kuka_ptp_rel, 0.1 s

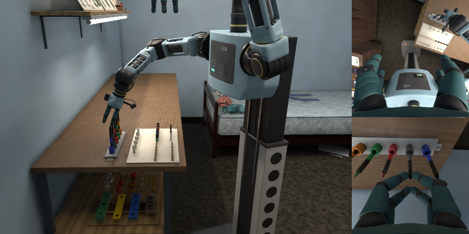R joints 80 57 -100 105 -123 66 164, 533 -271 140, 38 -11 -92, 27 96 0, 3, tips 18 -10 131, 19 10 131, -19 7 130, -19 -6 130. L joints 162 5 -120 67 -19 108 -37, 348 17 620, 0 0 -100, 0 -100 0, 112, tips 19 66 131, 19 -66 131, -19 -66 131, -19 66 131. Torso joints 786. Base. Camera 635 983 614, -30 -89 -35, -95 32 0

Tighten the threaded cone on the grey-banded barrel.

R: PTP_REL {A1 0.10, A2 0.84, A3 -0.14, A4 0.14, A5 0.88, A6 -1.99, A7 -4.99}
R: GRIP(3.5)
R: SET_thumb({thumb_x 0.0, thumb_y -2.1, thumb_z 0.5})
R: SET_index({index_x 0.0, index_y 2.5, index_z 0.5})
R: SET_middle({middle_x 0.0, middle_y 2.5, middle_z 0.5})
R: SET_ring({ring_x 0.0, ring_y -2.5, ring_z 0.5})
